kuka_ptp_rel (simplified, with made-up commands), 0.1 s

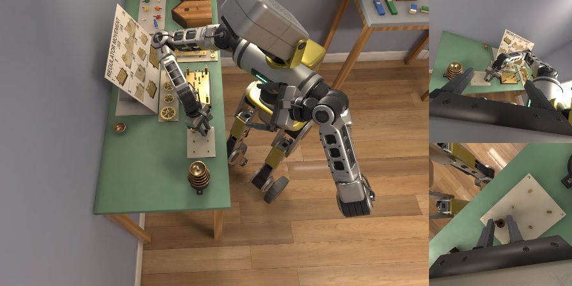R joints 46 61 -71 134 -105 74 -39, 268 -143 32, -10 33 -94, 96 29 0, 27. L joints 72 50 -16 144 -69 76 46, 249 68 406, 23 -85 -47, -84 -42 34, 110. Torso joints 411. Base. Camera 689 332 1118, -33 -33 -88, -70 72 -1

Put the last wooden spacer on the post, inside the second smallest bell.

R: PTP_REL {A1 -0.04, A2 -0.01, A3 -0.03, A4 -0.07, A5 0.01, A6 -0.07, A7 -0.06}
R: GRIP(8.4)
